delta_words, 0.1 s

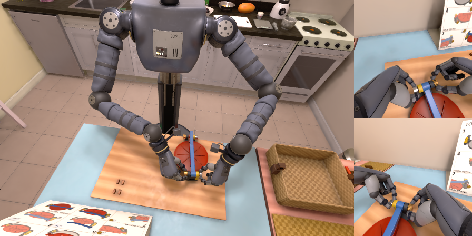R 70 698 273, 65 76 0, -2 2 -100, 7, tips 15 31 124, 16 62 124, 6 44 69, -10 40 62, -21 40 55. L 143 698 269, -49 81 32, 1 -36 93, 5, tips 15 -32 124, 16 -60 124, 6 -44 69, -10 -40 61, -21 -40 56. Camera 770, 4 77 63, 100 -5 0

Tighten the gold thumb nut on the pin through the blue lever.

R left 1 down 2 near 2 tipaway 21 close 7t502517494i502484494m500500497r500500497l501500499 L down 1 away 1 tipnear 21 close 5t501481494i502516494m500500498r500500497l500500498
